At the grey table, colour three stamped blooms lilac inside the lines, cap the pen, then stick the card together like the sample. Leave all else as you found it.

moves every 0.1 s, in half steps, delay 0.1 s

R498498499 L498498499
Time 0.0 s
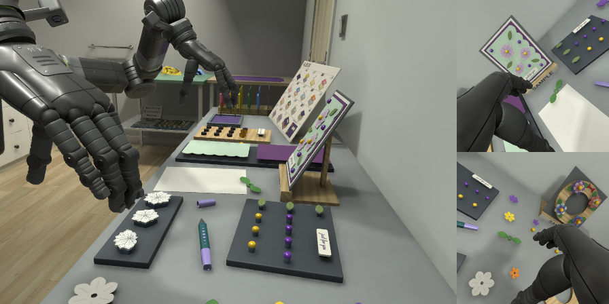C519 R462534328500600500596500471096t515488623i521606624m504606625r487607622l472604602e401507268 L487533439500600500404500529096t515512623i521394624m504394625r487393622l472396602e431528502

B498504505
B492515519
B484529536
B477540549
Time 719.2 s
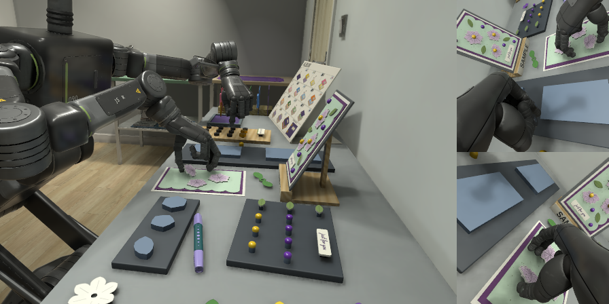C519 R481575444505600497599496515052t515513625i524579625m507579625r490540566l479539559e417537371 L504557486500600500459501591000t521456580i517452624m507456574r490460566l478461560e473529581

Rt500502500
hold
R500498500
hold
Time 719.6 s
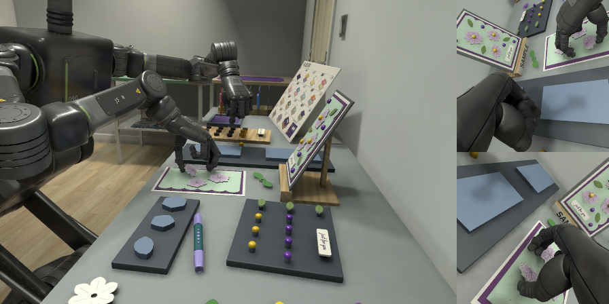C519 R481575444505600497599496515050t515514625i524579625m507579625r490540566l479539559e417537371 L504557486500600500459501591000t521456580i517452624m507456574r490460566l478461560e473529581

R502498501
hold
R498496499
R492496498
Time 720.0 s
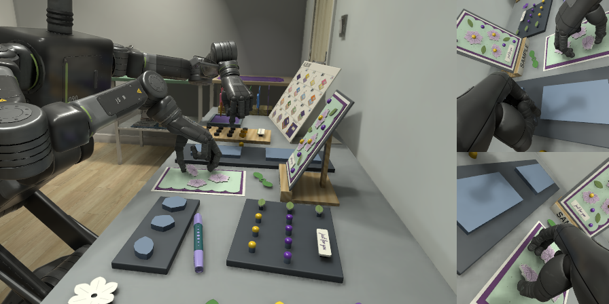C519 R482575444505600497599496515050t515514625i524579625m507579625r490540566l479539559e418537371 L504557486500600500459501591000t521456580i517452624m507456574r490460566l478461560e473529581

R490498497t499500500
hold
hold
hold
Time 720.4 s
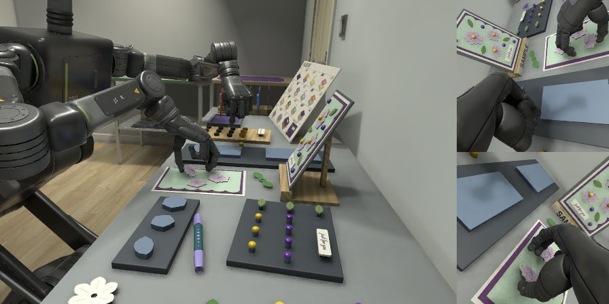C519 R481575443505600497599496515050t514514625i524579625m507579625r490540566l479539559e417537371 L504557486500600500459501591000t521456580i517452624m507456574r490460566l478461560e473529581

hold
R493498501
R490498502
hold
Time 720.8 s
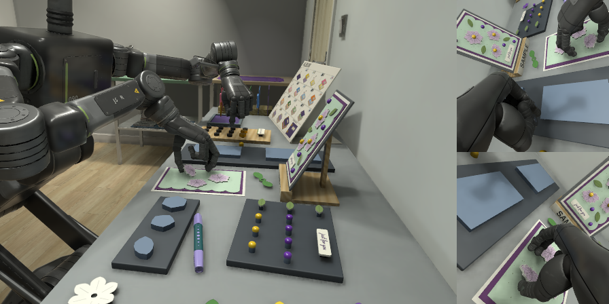C519 R480575444505600497599496515050t514514625i524579625m507579625r490540566l479539559e417537371 L504557486500600500459501591000t521456580i517452624m507456574r490460566l478461560e473529581

R496498500
Rt501500499
hold
hold
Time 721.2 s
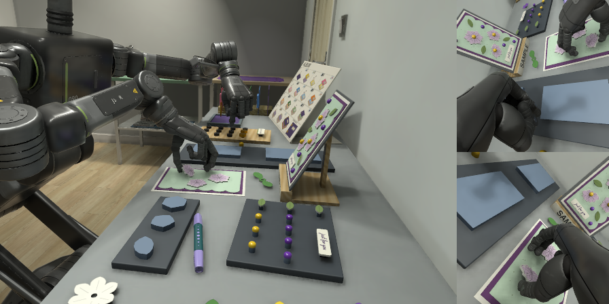C519 R480575443505600497599496515050t515515624i524579625m507579625r490540566l479539559e417537371 L504557486500600500459501591000t521456580i517452624m507456574r490460566l478461560e473529581

Rt500499500
hold
Rt500499501
hold
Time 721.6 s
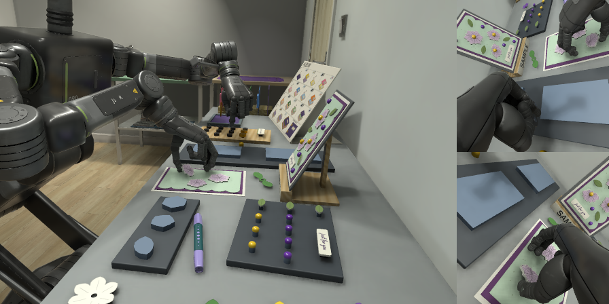C519 R479575443505600497599496515051t515514624i524579625m507579625r490540566l479539559e417537371 L504557486500600500459501591000t521456580i517452624m507456574r490460566l478461560e473529581

hold
hold
hold
R498496499502502501500 L496498498
R498496499504502500500t500501500 L493498492498500499500
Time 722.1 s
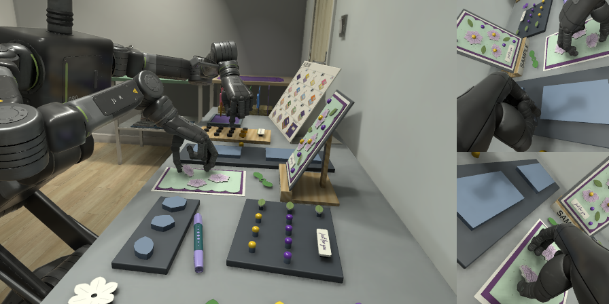C519 R479575444505600497599496515051t515513625i524579625m507579625r490540566l479539559e417537371 L504557486500600500459501591000t521456580i517452624m507456574r490460566l478461560e473529581

R499498497510506498500e488500492 L489498486494500499500
R500498496515510497500 L483498480491498500500
R501496494521512495500 L480498474489498499500
R501496494524514497500 L475500467488498498500
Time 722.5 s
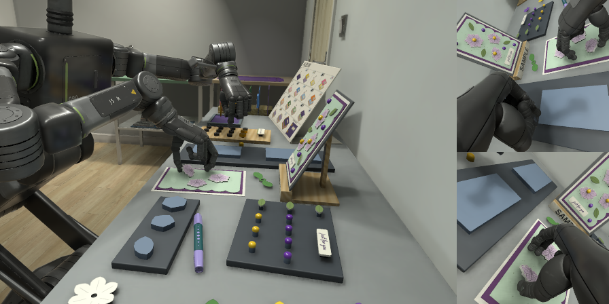C519 R480575443506600505599494509050t515514625i524579625m507579625r490540566l479539559e413538369 L502557483501600495458505591000t521456580i517452624m507456574r490460566l478461560e473531580

R502498492526516498500 L473504461486498497500
R502498492526518498500 L471504456483498498500
R500500491526518498500 L468508452480498499500
R501500494523518499500 L465510450480498499500
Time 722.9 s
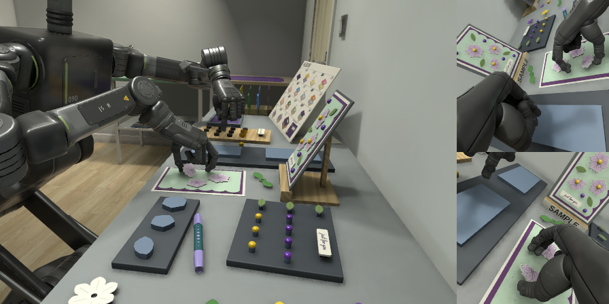C519 R481574442510597524599491495050t515514625i524579625m507579625r490540566l479539559e407542366 L496558473502599483457516589000t521456580i517452624m507456574r490460566l478461560e473535578

R500500496521516499500 L461514448480498499500
R500498496516512499500 L462516447479498496500
R499498497512508499500 L462518447479498498500
R498498499507506499500 L463520449479496498500
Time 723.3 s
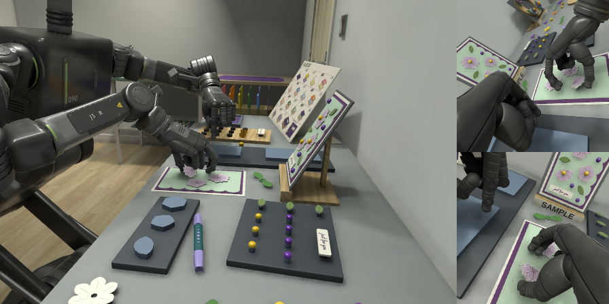C519 R481575442512593534599492486050t515514625i524579625m507579625r490540566l479539559e404544365 L490561463504596471456528585000t521456580i517452624m507456574r490460566l478461560e473543573

L468520452481496497500
R500498500502502501500 L468522454481498497500e491544473
Rt499500499 L471520460483498498500
R499498502 L474520464485498499500
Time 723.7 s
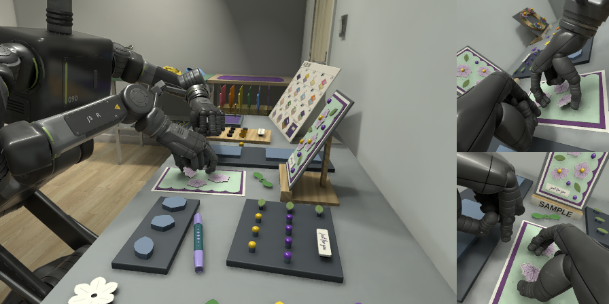C519 R481574441513592536598493483050t515514625i524579625m507579625r490540566l479539559e403544365 L483566452506591459455539580000t521456580i517452624m507456574r490460566l478461560e471552568

L479516471488498498500
L482512477491498500500
L488508485494500499500
L492506489
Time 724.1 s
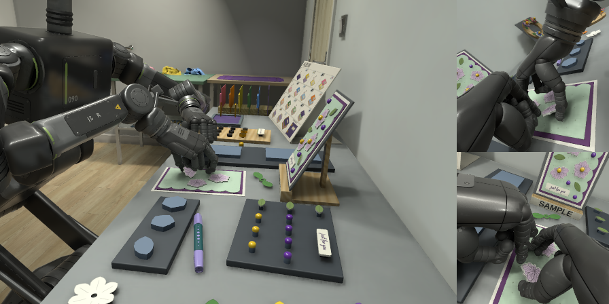C519 R481574442513592536598493483050t514514624i524579625m507579625r490540566l479539559e403544365 L479569446507587452454546576000t521456580i517452624m507456574r490460566l478461560e469559564

Rt501500500 L496502495498500499500
Rt501500501
hold
L499498502
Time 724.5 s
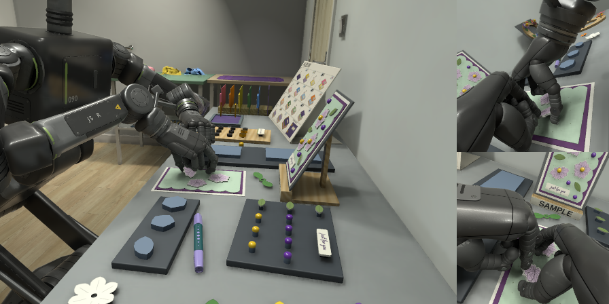C519 R481574442513592536598493483050t515514624i524579625m507579625r490540566l479539559e403544365 L479570445507587451454547576000t521456580i517452624m507456574r490460566l478461560e469560564

hold
hold
R497498501500496500500 L499496502498498499500
R499498502500492500500 L497494501498494499500
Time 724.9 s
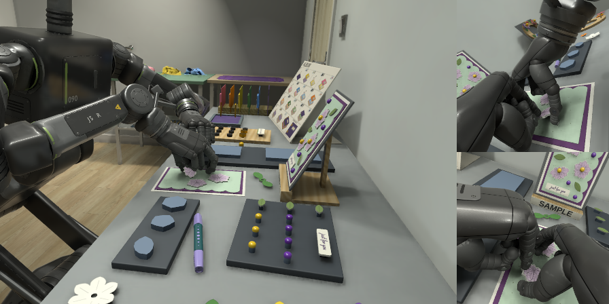C519 R481574442513592537598493483050t515514625i524579625m507579625r490540566l479539559e403544365 L479570445507587451454547576000t521456580i517452624m507456574r490460566l478461560e468560564

R499498502500484500500 L496496498497490496500
R500498504500476500500 L495498497497486496500
R500498504500472500500e496482491 L495500497496482495500
R500496504500470500500 L496502495496482495500
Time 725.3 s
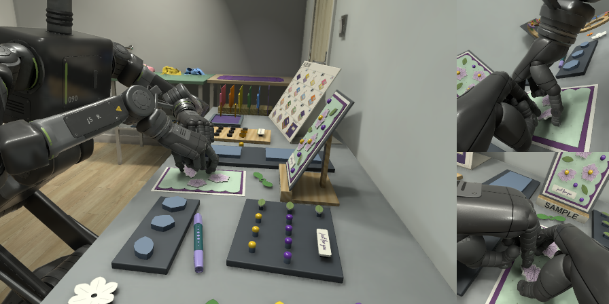C519 R481575442508592538600493496050t515514625i524579625m507579625r490540566l479539559e402542364 L479569445513586450450549571000t521456580i517452624m507456574r490460566l478461560e466564562

R499498502500504500500 L499500502500500500500
hold
hold
hold
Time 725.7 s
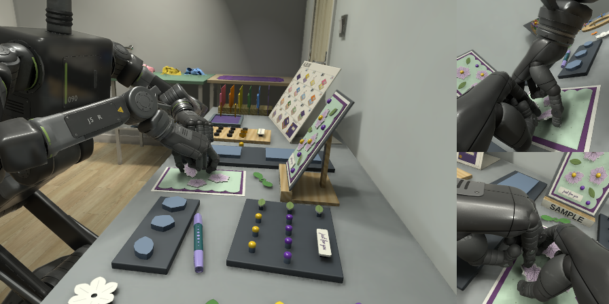C519 R481575442507592538600493497050t515514625i524579625m507580625r490540566l479539559e402542364 L479569445513585450449549571000t521456580i517452624m507456574r490460566l478461560e466564562

hold
L499498502500500500500
Le505490503
Rt499499499 Le512482504
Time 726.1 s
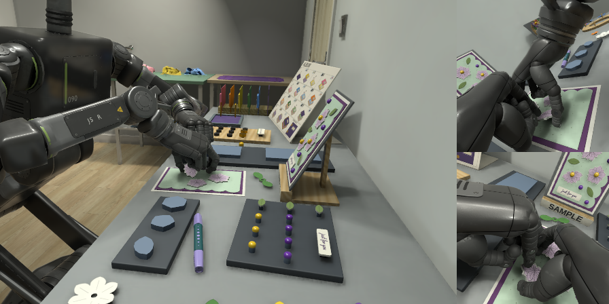C519 R481575442507592538600493497050t515514625i524579625m507580625r490540566l479539559e402542364 L479569445514586450449549571000t521456580i517452624m507456574r490460566l478461560e467564562

hold
Le507488504
hold
hold
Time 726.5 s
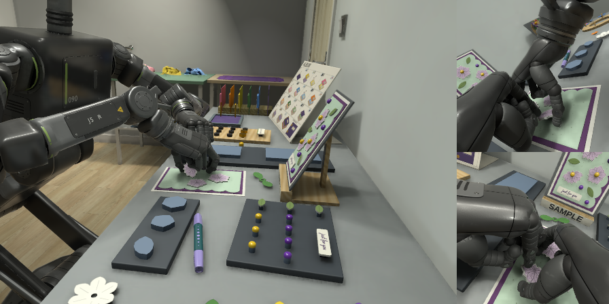C519 R481575442507592538600493497051t514513624i524579625m507580625r490540566l479539559e402542364 L479569445513586450449549571000t521456580i517452624m507456574r490460566l478461560e468561562

Rt500501501
hold
Le513476505
Rt501501500 Le528450508
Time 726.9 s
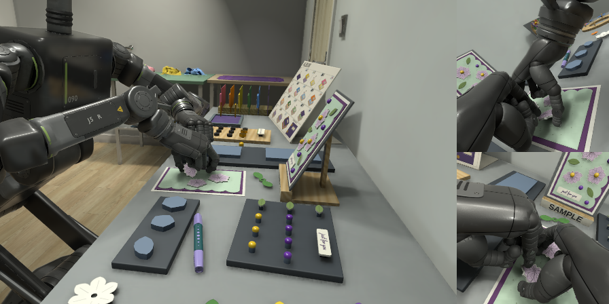C519 R481575442507592538600493497051t514514624i524579625m507580625r490540566l479539559e402542364 L479569445513586450449549571000t521456580i517452624m507456574r490460566l478461560e469559563

Le534434509
L497498501e531430505
Le528430503
Le525430499
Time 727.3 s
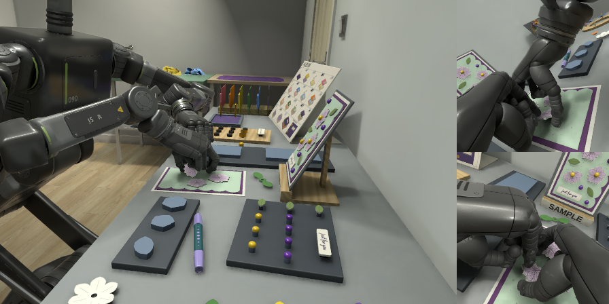C519 R481574442507592538600493497050t515515624i524579625m507580625r490540566l479539559e402542364 L479569445514585450449549571000t521456580i517452624m507456574r490460566l478461560e475546564

Rt500499500 Le524432497
Le522432493
Le514448494
hold
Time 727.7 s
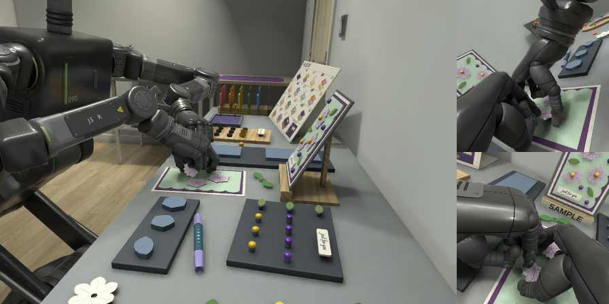C519 R481575442507592538600493497050t515514624i524579625m507580625r490540566l479539559e403542364 L479569445513585450449549571000t521456580i517452624m507456574r490460566l478461560e479533563

hold
hold
R499498502500494500500
R499498502500490500500
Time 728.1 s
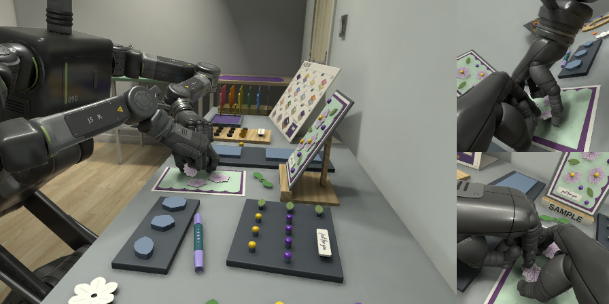C519 R481575442507592538600493498050t515514624i524579625m507580625r490540566l479539559e402542364 L479569445513586450449549571000t521456580i517452624m507456574r490460566l478461560e480533563

R499498502500486500500
R498498504500486500500
R499498502500486500500
R499498502500488500500
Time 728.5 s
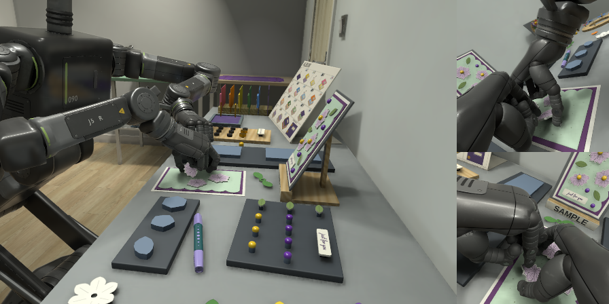C519 R481575443503592538600493507050t515514624i524579625m507580625r490540566l479539559e402541363 L479569445513586450449549571000t521456580i517452624m507456574r490460566l478461560e480533563

hold
hold
hold
hold
hold
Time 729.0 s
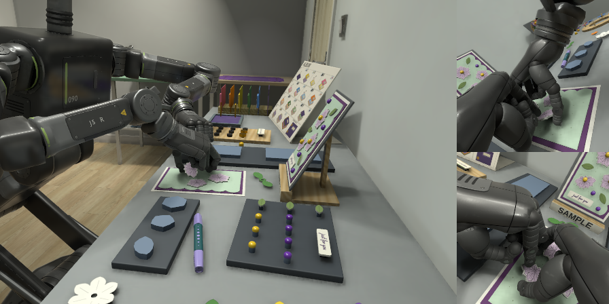C519 R481575443502592539599494511050t515514624i524579625m507580625r490540566l479539559e402541363 L479569445513586450449549571000t521456580i517452624m507456574r490460566l478461560e480533563

R498498504
hold
Rt499499500
hold
hold
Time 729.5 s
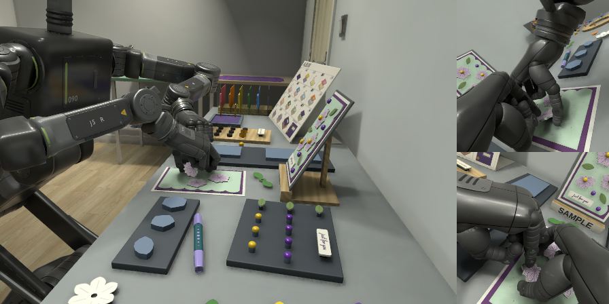C519 R481575443502592539599494511051t515514624i524579625m507580625r490540566l479539559e402541363 L479569445513586450449549571000t521456580i517452624m507456574r490460566l478461560e480533563

L499500497
L499504493
R499496502 L497506489
Rt500500501 L496506491
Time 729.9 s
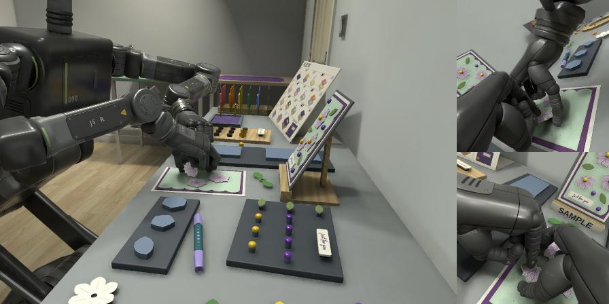C519 R481575443502592539599494511051t514513624i524579625m507580625r490540566l479539559e402541363 L479570444513586450449549571000t521456580i517452624m507456574r490460566l478461560e480534561

L497506496
Rt501501500 L498506499
L498506504
R496498503 L497506505
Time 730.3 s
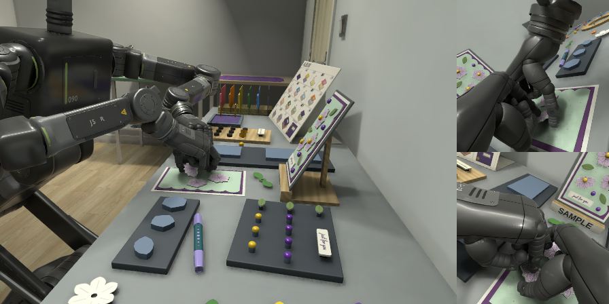C519 R481574443502592539599494511050t515514625i524579625m507580625r490540566l479539559e402541363 L479572443513586450449549571000t521456580i517452624m507456574r490460566l478461560e480535561

L496508507
R496498503 L495508504
hold
L499500502
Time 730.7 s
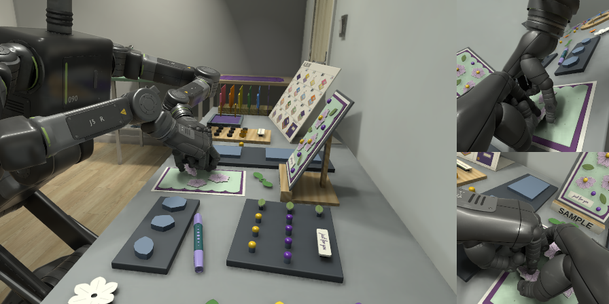C519 R481574443502592539599494511050t515514625i524579625m507580625r490540566l479539559e402541363 L478573443513586450449549571000t521456580i517452624m507456574r490460566l478461560e479537561

hold
hold
R501498503 L502498501
R504496502 L505498503
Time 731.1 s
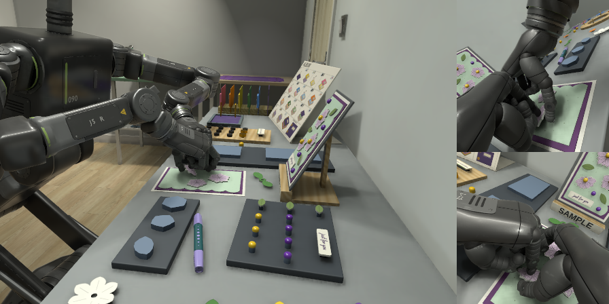C519 R481574443502592539599494511050t515514625i524579625m507580625r490540566l479539559e402541364 L478573443513586450449549571000t521456580i517452624m507456574r490460566l478461560e479536562

hold
L499500502
R495498502 L496502500
R491498500 L496504500
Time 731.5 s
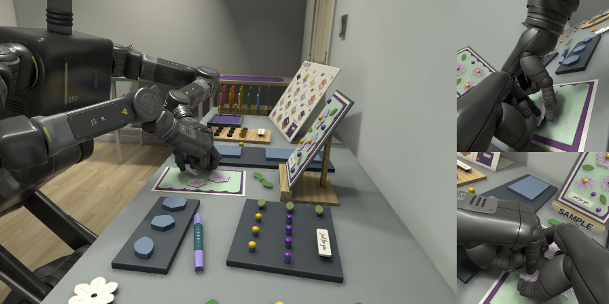C519 R481574443502592539599494511050t515514625i524579625m507580625r490540566l479539559e403541364 L479574444513586450449549571000t521456580i517452624m507456574r490460566l478461560e479537562

R489498499 L497504501
R489498499 L497504501
R491498500t500500499 L497502501
R491498500 L497502501
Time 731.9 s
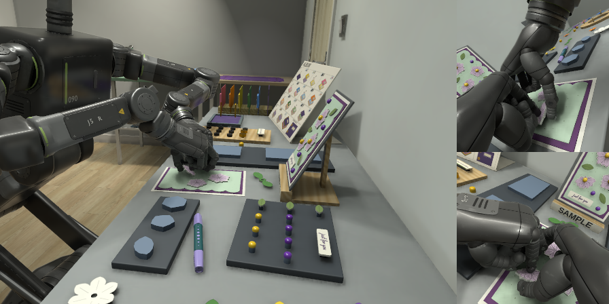C519 R479574443502592539599494511050t515514625i524580625m507580625r490540566l479539559e401541363 L479575443513586450449549571000t521456580i517452624m507456574r490460566l478461560e479538562

R491498500 L497504501
R491498500 Lr499500500
hold
R496496503 L499500502
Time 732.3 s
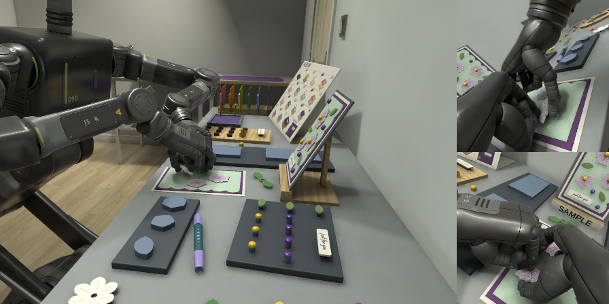C519 R478575442502592539599494510051t515514624i523580625m507580625r490540566l479539559e400540362 L478575443514585450449549571000t521456580i517452624m507456574r490460566l478461560e479538562

Rt499500501i501499501 Li500499500m499500500
Lr500499500
Li500501500
Ri501498500 Li500497501
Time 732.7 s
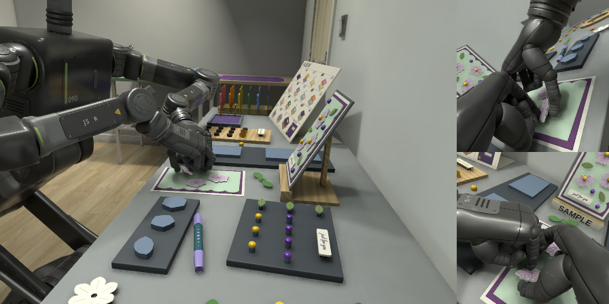C519 R478574443502592539599494510052t514514624i524581626m507580625r490540566l479539559e400540362 L478576443514585450449550571000t521456580i517452624m506456574r489460566l478461560e479539562

Lr501500500
Ri500497499 L500496500i500499500
R501498503t501500500 L501488498i499499500r501500501
R503498504 L499484497i500504499
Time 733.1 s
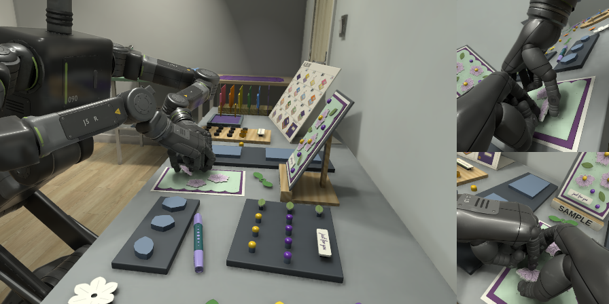C519 R478574443502592539599494510050t514514625i524579625m507580625r490540566l479539559e400540363 L478575443514586450449549571000t521456580i517450625m506456574r490460565l478461560e479538562

R504498505t501500500 L498482499i500502500e505482496
R506498505 L496484498m501500501e505482496
R511498506 L496486498
R509500505 L496490500r499499500
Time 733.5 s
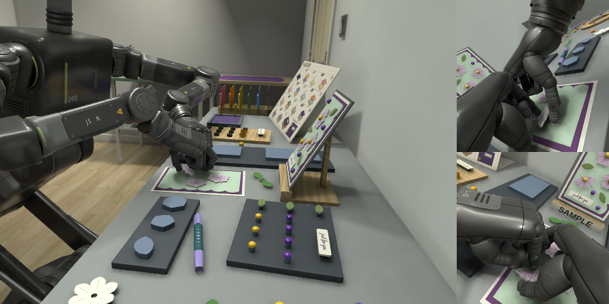C519 R480574443502592539599494511050t515514625i524578625m507580625r490540566l479539559e402541363 L478572443514585450449549571000t521456580i517453624m506456575r491460566l478461560e479535561

R507500504i500501501 Lr499500500
R504498502 L497494501
Ri500501500 L497496501
hold
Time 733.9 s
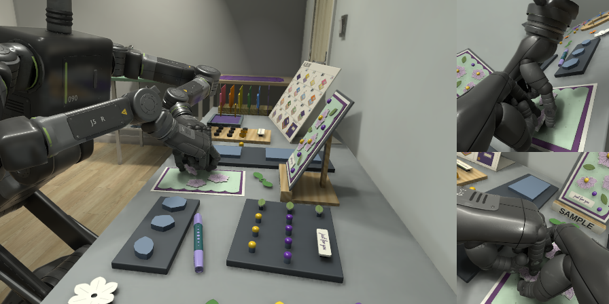C519 R481575444502592539599494511050t515514625i524579626m507580625r490540566l479539559e403541364 L478572443513586450449549571000t521456580i517453624m507456575r490460566l478461560e480535561

hold
L497502501
L497506501
L498508499
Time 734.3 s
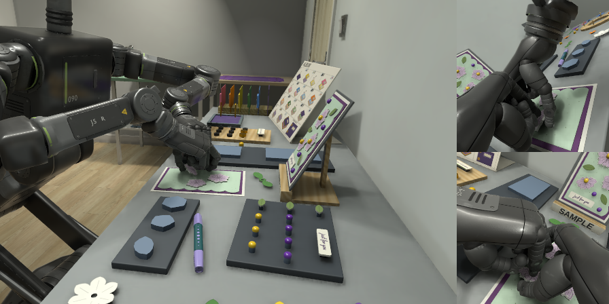C519 R481574444502592539599494511050t515514625i524579625m507580625r490540566l479539559e403541364 L478572443513586450449549571000t521456580i517453624m507456575r490460566l478461560e479535561

L498506499
R498498499t499501499 L496504500
L496504500
R496498500 L496504500
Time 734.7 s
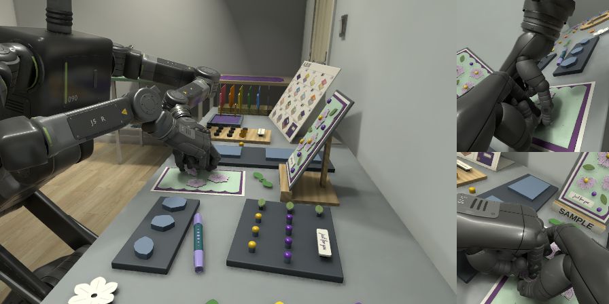C519 R481575443502592539599494511050t515514624i524579625m507580625r490540566l479539559e402541364 L477573442513586450449549571000t521456580i517453624m507456575r490460566l478461560e479537560

L497504501
hold
hold
Rt501500500 Li500499500
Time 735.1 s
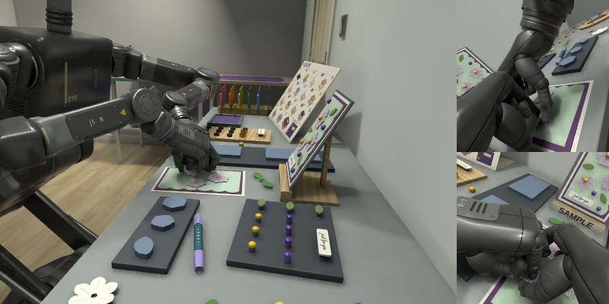C519 R480575443502592539599494511050t514514624i524579625m507580625r490540566l479539559e402541364 L477574442513586450449549571000t521456580i517452624m507456575r490460566l478461560e479537560

Rt501500501
hold
Li500497501
Rt501501500
